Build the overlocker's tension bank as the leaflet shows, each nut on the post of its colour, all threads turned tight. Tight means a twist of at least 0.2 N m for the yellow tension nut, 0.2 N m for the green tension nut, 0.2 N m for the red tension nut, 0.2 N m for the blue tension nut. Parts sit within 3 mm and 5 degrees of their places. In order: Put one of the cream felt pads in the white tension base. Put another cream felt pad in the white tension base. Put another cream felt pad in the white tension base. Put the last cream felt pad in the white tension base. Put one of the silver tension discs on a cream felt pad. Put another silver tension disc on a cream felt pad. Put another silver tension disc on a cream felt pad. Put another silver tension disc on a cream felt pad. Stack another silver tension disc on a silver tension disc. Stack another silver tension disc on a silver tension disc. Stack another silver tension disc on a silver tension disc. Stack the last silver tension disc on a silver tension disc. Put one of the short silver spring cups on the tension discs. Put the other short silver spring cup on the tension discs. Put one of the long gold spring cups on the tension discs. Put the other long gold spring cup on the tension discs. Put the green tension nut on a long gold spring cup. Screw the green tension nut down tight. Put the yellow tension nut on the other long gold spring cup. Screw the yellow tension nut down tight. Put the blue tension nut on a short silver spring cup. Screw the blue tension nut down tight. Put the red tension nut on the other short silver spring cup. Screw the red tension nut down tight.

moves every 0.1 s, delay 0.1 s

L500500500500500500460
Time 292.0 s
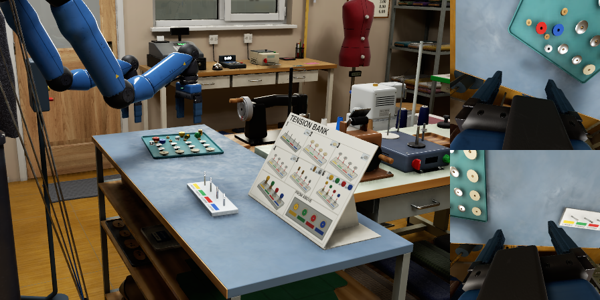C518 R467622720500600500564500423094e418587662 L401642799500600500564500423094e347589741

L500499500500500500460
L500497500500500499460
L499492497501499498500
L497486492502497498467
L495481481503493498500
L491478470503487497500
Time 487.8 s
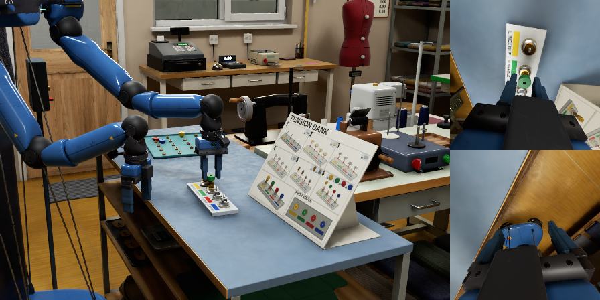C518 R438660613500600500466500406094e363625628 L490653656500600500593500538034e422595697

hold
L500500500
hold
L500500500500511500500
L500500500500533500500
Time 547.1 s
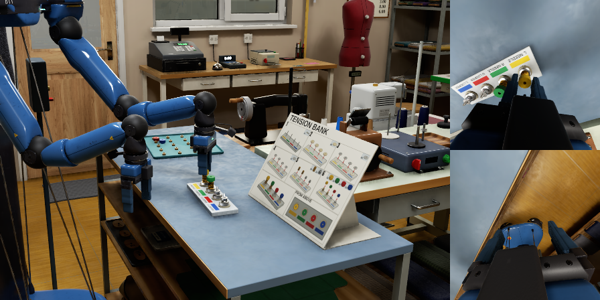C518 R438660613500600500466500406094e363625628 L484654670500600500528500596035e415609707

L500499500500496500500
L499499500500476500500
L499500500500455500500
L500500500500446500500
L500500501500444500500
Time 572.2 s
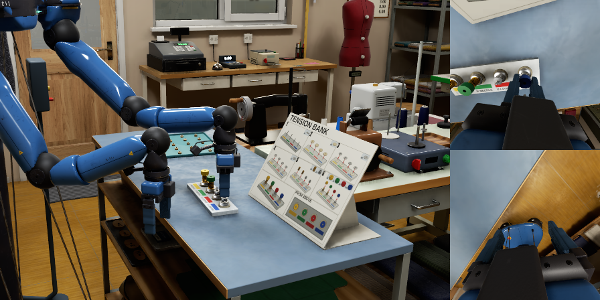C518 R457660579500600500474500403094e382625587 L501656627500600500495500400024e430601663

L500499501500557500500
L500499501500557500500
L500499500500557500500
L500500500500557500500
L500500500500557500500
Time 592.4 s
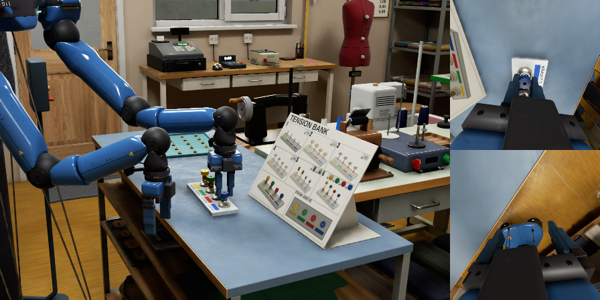C518 R457661579500600500474500403094e382625587 L501657626500600500401500485024e430601663

L500499501500556500500
L500499501500556500500
L500499501500555500500
L500499501500555500500
L500499501500556500500
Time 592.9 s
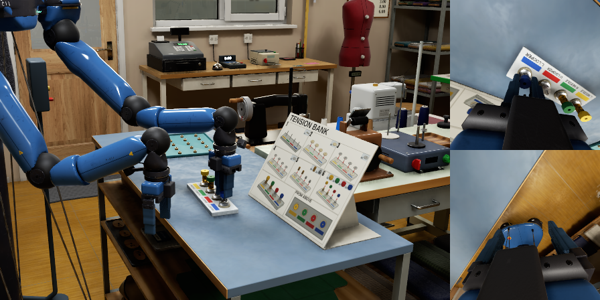C518 R457660579500600500474500403094e382625587 L501657627500600500439500579024e430601663

L500499501500556500500
L500499501499552500510
L500499501499532500500
L500499500500511500500
hold
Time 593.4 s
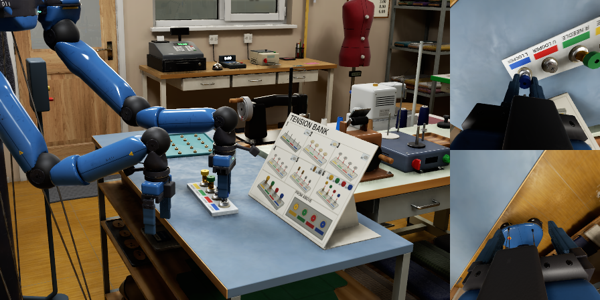C518 R457660579500600500474500403094e382625587 L501657627500600500525500597024e430601663

L500500500500496500500
L500500500500476500500
L500500500500455500500
L500500500500445500500
L499500500500444500500
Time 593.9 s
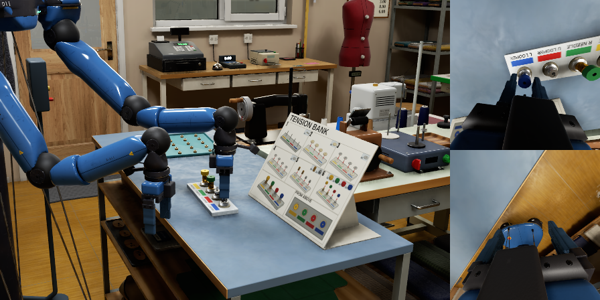C518 R457660580500600500474500403094e382625587 L501657627500600500491500600034e430601663

L499499500500444500500
L500499500500444500500
L500500500500444500500
L500500500500443500500
L499500500500443500500
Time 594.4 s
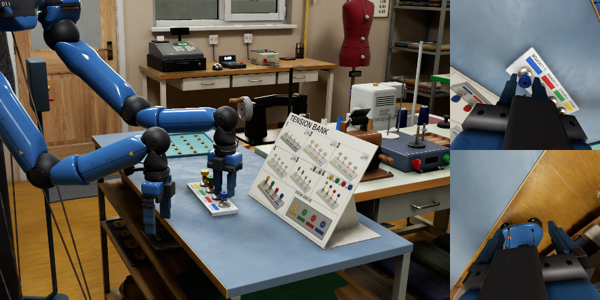C518 R457660579500600500474500403094e382625587 L501657627500600500408500540034e430601663

L500499500500444500500
L500499500500444500500
L500499500500444500500
L499500500500444500500
L500500500500444500500
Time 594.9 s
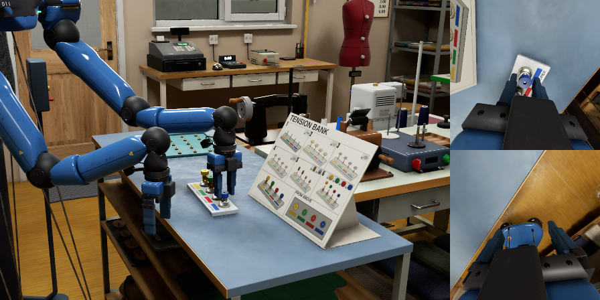C518 R457660579500600500474500403094e382625587 L501657627500600500421500439034e430601663

L500500500500444501500
L500499500500443500500
L500499500500443500500
L499500500500444500500
L500500501500444500500
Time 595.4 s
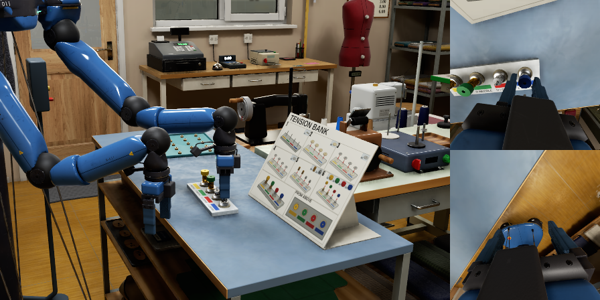C518 R457660579500600500474500403094e382625587 L501657627500600500517500401034e430601663

L499500500500444500500
L500499500500444500500
L500499500500448500478
L500500500500467500500
hold
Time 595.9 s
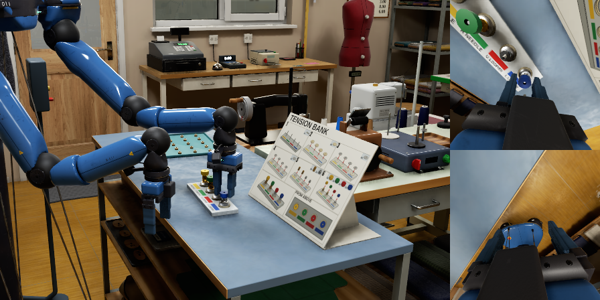C518 R457660579500600500474500403094e382625587 L501656627500600500594500465034e430601663

hold
hold
hold
L500499500500503500500
L500499500500522500500
